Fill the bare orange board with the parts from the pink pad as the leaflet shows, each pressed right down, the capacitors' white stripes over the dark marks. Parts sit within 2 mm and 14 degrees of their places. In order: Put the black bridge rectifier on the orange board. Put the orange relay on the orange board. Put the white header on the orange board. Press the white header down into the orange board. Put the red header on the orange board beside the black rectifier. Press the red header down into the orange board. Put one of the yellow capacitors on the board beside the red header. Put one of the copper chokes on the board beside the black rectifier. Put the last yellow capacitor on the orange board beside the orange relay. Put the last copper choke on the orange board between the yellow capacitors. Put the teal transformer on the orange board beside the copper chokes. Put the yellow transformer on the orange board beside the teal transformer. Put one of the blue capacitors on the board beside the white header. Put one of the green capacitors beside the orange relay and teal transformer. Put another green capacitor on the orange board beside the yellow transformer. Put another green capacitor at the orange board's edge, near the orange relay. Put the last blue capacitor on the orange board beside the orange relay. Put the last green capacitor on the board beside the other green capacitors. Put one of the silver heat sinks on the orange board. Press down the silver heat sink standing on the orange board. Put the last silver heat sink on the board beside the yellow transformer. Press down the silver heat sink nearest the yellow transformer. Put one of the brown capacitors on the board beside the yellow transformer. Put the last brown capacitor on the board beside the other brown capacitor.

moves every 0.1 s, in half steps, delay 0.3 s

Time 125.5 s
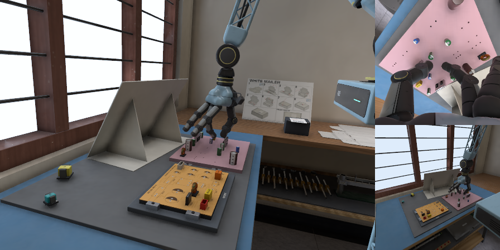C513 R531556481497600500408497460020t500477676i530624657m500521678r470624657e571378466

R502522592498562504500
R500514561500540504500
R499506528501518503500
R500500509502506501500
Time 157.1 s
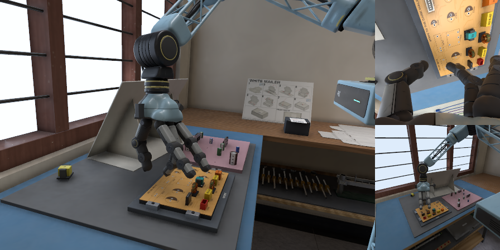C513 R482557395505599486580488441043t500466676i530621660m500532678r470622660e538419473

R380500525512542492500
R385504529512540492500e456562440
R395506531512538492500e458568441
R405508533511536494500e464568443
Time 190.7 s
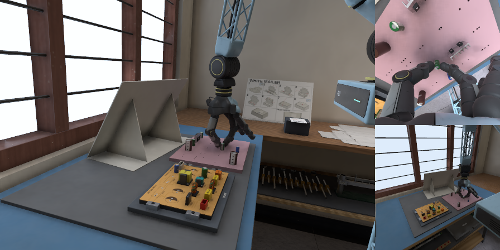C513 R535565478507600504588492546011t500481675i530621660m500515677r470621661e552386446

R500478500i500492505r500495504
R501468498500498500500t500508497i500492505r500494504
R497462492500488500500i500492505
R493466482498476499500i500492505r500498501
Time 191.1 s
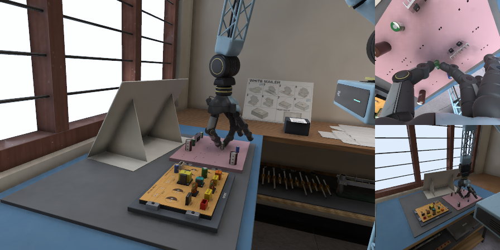C513 R535564478507600504588492546010t500481675i530610668m500515677r470610669e552385446

R485478465496454500500i500491504r500499500
R478492451496434500500
R473498442496422500500i500495502r500497502
R471500437495418502500r500495503
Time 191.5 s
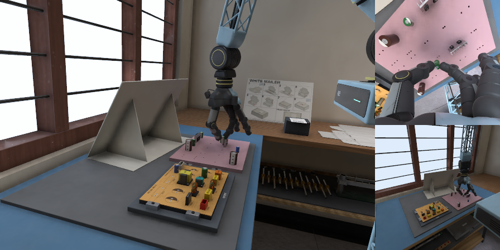C513 R534557476506600504582493556010t500481675i530600674m500515677r470605672e557380442

R471500435493418501500
R472500438493418501500r500499500e507496509
R472500438495418502500r500499500e505498509
R472500438497416503500e504500506
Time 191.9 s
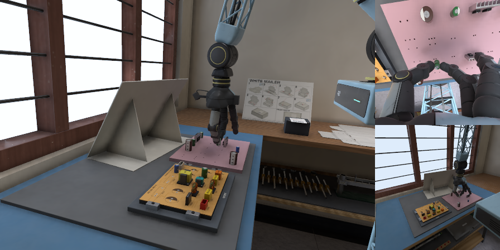C513 R529556465504600503547495588010t500481675i530595676m500515677r470603673e559378440

R473500436497416503500r500497501
R471500435497418503500
R471500437497418503500r500496501
R471500437497416503500
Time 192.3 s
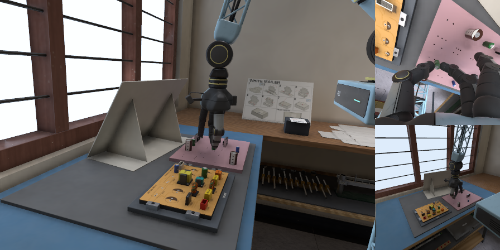C513 R523556451502600502482498598010t500481675i530594676m500515677r470600674e559378440

R472500438498416504500
R472500438498418504500
R473500436498418504500
R472500438500418504500
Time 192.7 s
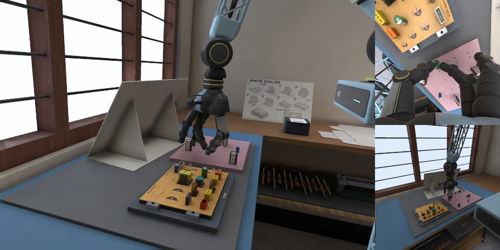C513 R517556438499600500430499571010t500481675i530594676m500515677r470595676e559379440

R472502438499418506500
R471504435499418506500
R474508439502420505500e481518505
R476510444502426505500e478520501
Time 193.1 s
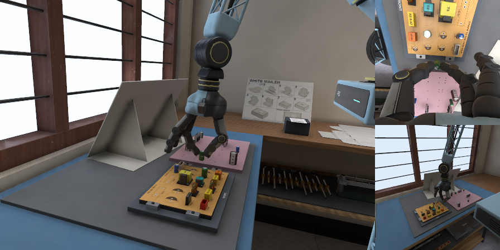C513 R511556425497600499402497520010t500481675i530594676m500515677r470595676e556380439

R481508457500442504500e482516501
R488506473501462503500e487512501
R495504487501482503500e494506499
Re498502499
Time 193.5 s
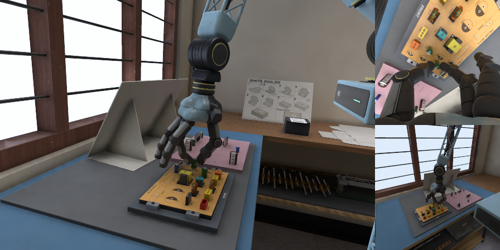C513 R506558413494600497406494466010t500481675i530594676m500515677r470595676e553383439

R500500500
hold
hold
R499502502498502499500
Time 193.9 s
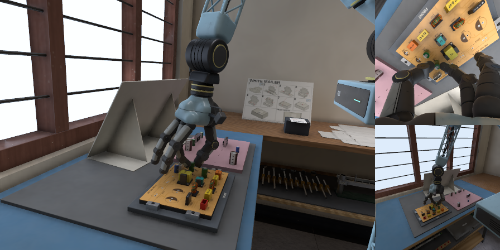C513 R505559410493600497411493454010t500481675i530594676m500515677r470595676e551385439

R497504503497502497500
hold
hold
hold
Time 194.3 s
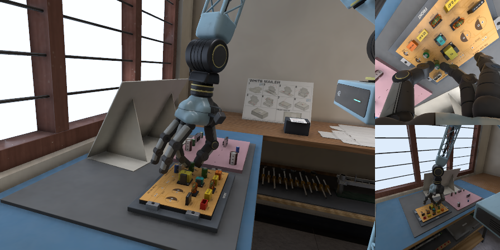C513 R504559410493600497411493455010t500481675i530594676m500515677r470595676e551385439

hold
hold
R499504502
R499506502
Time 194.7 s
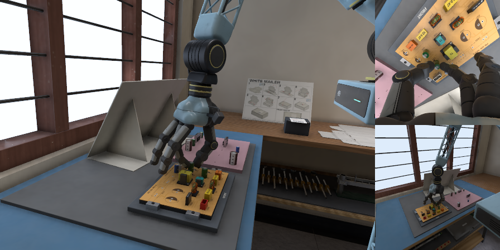C513 R504559411495600496411493456010t500481675i530594676m500515677r470595676e550386442

R498506504
R499504502
R500506500
R500508500
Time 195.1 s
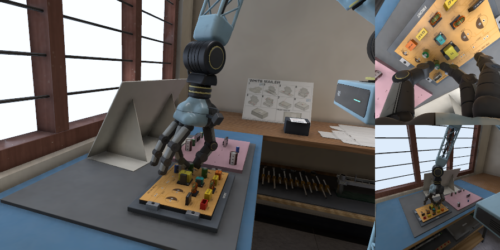C513 R504560411495600496411493456010t500481675i530594676m500515677r470595676e550387442

hold
hold
hold
R500504500
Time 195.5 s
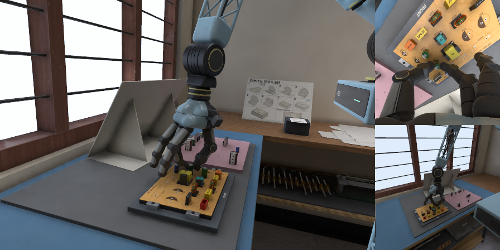C513 R504562411495600496411493456010t500481675i530594676m500515677r470595676e549388441

R500506500
R500502500
Rt500506498m500492498r500499501
R500500500t500502499m500497499r500500501
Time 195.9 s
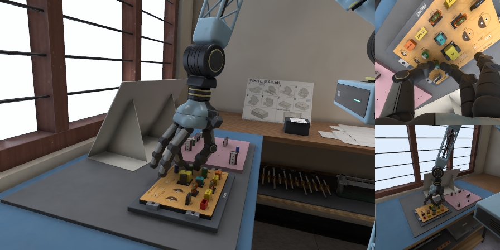C513 R504562411495600496411493456010t500481675i530594676m500515677r470595676e549388441

Rt500499500m500500499r500500499
Rm500500499r500500499
Rt500499500m500501500
Rt500499500r500501500
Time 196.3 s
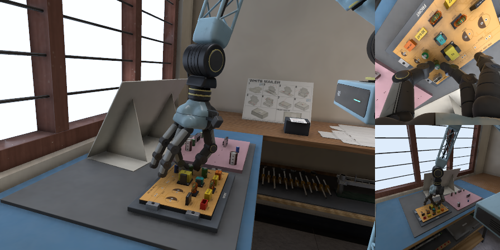C513 R504562411495600496411493456011t500481675i530594676m500516677r470595676e549388441

Rt500497500i500502499m500503500r500502499
Rt500497500m500503500
Ri500504498r500503499
Ri500514492m500502500r500515492
R500498500t500499501i500517491m500502501r500516491
R500488500t500499501i500521487r500520488
R503476503500502500500i500516489r500515490
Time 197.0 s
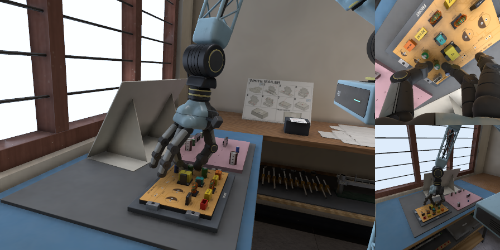C513 R504562411495600496411493456019t500477675i530596675m500520677r470597674e548388441

R508468517500504500500i500511491m500501500r500510492
R518470534500506500500t500499500i500506495m500501500
R531482564500512500500r500503497
R545492587501518498500m500501500r500505496
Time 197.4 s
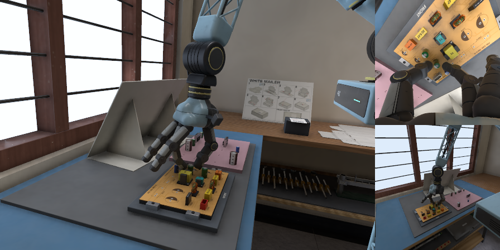C513 R504561411495600496411493456022t500476676i530616664m500521678r470617663e550386442

R552500605501522498500
R552500612500524500500
R553500614500522500500r500501499
R550500615500522500500
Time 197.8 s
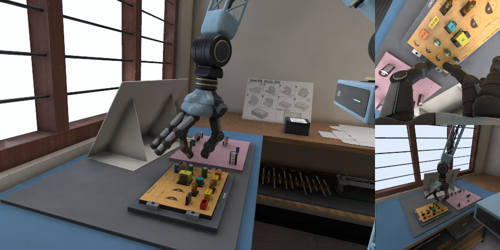C513 R510556423494600497407493463024t500475676i530624657m500522678r470621660e557381447

R550500617501522498500
R547500618503524499500
R545500618503524499500
R541500616500524500500e552504571
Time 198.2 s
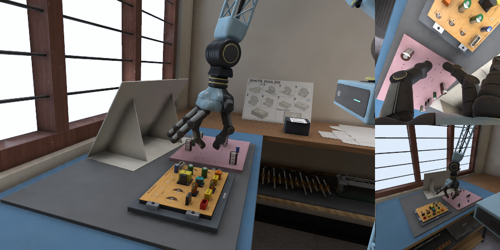C513 R519556442494600497403493477024t500475676i530624657m500523678r470625657e566379458

R537500621500522500500e556508577
R532500623500522500500e554510571
R523498623502522501500e550512565
R515500622502524501500e547518564
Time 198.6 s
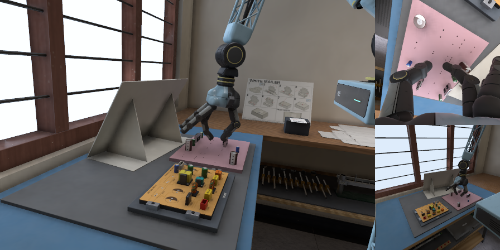C513 R529556469494600499400493495024t500475676i530624657m500523678r470625657e575378471

R495502622502524501500
R474508615502522501500
R442512595502522501500i500501499
R422518569502520501500
